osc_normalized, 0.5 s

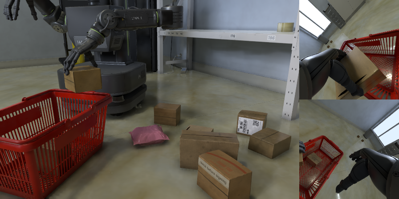R 543 10 515, 0 0 -100, 100 0 0, 81, tips 13 -10 103, 18 89 104, 3 90 105, -11 90 102, -24 88 86. L 538 221 328, 6 -1 -100, -78 62 -5, 81, tips 14 15 101, 18 -94 100, 4 -92 105, -10 -93 100, -24 -87 86. Camera 1260 734 483, -90 -32 -30, -33 94 -2

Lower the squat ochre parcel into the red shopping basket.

[0.000, 0.000, 0.000, 0.000, 0.000, 0.000, -1.00, 0.000, 0.000, 0.000, 0.000, 0.000, 0.000, 0.000, 0.000, 0.000, 0.000, 0.000, 0.000, 0.000, 0.000, 0.000, 0.085, -0.311, -0.272, 0.007, 0.006, -0.510, -1.00, 0.000, 0.000, 0.000, 0.000, 0.000, 0.000, 0.000, 0.000, 0.000, 0.000, 0.000, 0.000, 0.000, 0.000, 0.000]
